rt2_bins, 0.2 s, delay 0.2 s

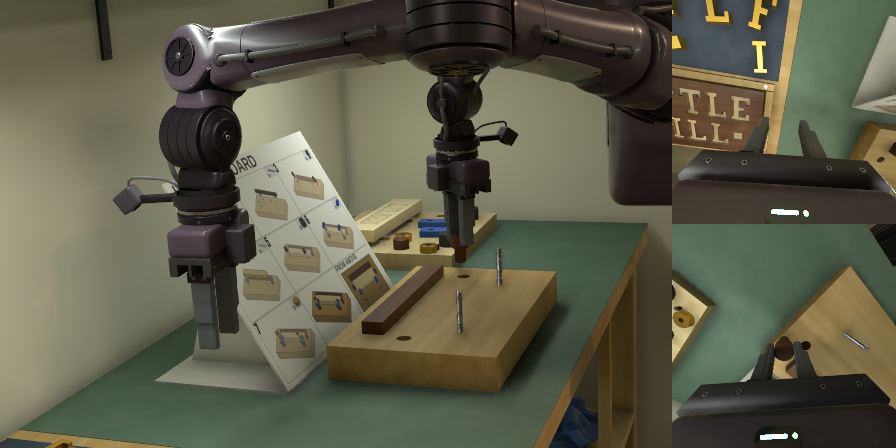R 378 -180 101, 0 -1 -100, -69 72 -1, 27. L 516 420 145, 0 0 -100, 0 -100 0, 42. Base. Camera 31 1461 514, 31 -92 -22, -95 -30 -6

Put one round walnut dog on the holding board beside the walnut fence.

0 125 136 127 128 128 129 254 128 128 128 128 128 128 158 128 128 128
